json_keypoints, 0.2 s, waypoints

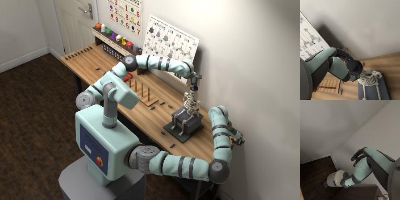R 490 -402 265, 0 1 -100, 42 -91 -1, 28, tips 13 11 91, 13 66 92, 5 37 62. L 626 -25 324, 5 -21 -98, -87 -49 6, 42, tips 13 -12 104, 21 -66 106, 6 -67 106. Base. Camera -435 -796 1409, 50 54 -68, 74 -68 1
{"right": {"points": [490.5, -402.3, 385.2, 480.2, -380.1, 265.3, 500.2, -423.3, 265.0], "thumb": [12.9, 11.2, 90.9], "index": [13.3, 66.3, 91.8], "middle": [5.4, 36.6, 62.2]}, "left": {"points": [620.1, 0.0, 441.1, 599.2, -40.6, 325.8, 653.3, -9.8, 322.0], "thumb": [12.6, -11.6, 104.2], "index": [20.7, -66.2, 105.5], "middle": [5.6, -66.9, 105.7]}, "base": [0.0, 0.0, 0.000]}

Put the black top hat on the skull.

{"right": {"points": [490.5, -402.0, 385.2, 480.1, -379.7, 265.3, 500.4, -423.3, 265.1], "thumb": [12.8, 11.3, 90.9], "index": [13.2, 66.4, 91.8], "middle": [5.5, 36.7, 61.9]}, "left": {"points": [620.2, 0.2, 441.1, 597.7, -41.4, 325.9, 655.0, -8.7, 321.9], "thumb": [12.6, -10.0, 104.1], "index": [20.2, -68.2, 105.5], "middle": [5.6, -68.4, 105.6]}, "base": [0.0, -0.2, 0.000]}
